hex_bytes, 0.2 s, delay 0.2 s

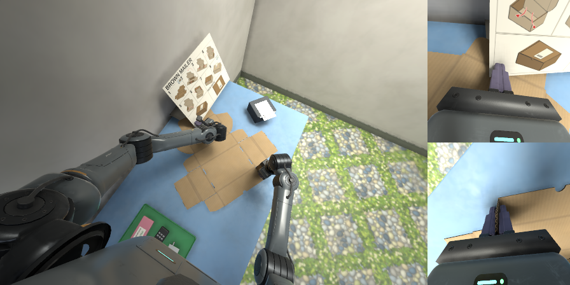R 255 843 152, -6 100 -4, -84 -7 -54, 10. L -91 826 433, -57 61 55, 68 -3 73, 0. Base. Camera 1662, 0 93 36, 100 0 0

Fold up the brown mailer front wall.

8017F07FF800800800FFF800800800800800800FF6800800800
